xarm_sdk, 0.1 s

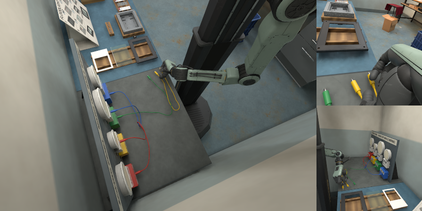R -151 -279 25, -17 -40 -90, -92 39 0, 12, tips 22 34 128, 23 79 130, 8 52 89, -13 48 80. Base. Camera 430 -509 946, -35 15 -92, 24 97 7
arm.set_servo_cartesian([-151.0, -279.4, 25.5, -179.7, -25.4, -113.3])
arm.set_gripper_position(90)
arm.move_thumb(22.1, 34.1, 128.3)
arm.move_index(23.3, 79.0, 130.2)
arm.move_middle(8.2, 52.0, 89.3)
arm.move_ring(-13.4, 48.3, 79.8)
base.move(0.0, 0.0, 0.0)

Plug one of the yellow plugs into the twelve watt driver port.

arm.set_servo_cartesian([-154.3, -287.0, 23.0, -179.7, -25.4, -113.3])
arm.set_gripper_position(92)
arm.move_thumb(22.2, 33.4, 128.5)
arm.move_index(24.1, 78.8, 130.9)
arm.move_middle(8.2, 52.0, 89.1)
arm.move_ring(-13.4, 48.3, 79.9)
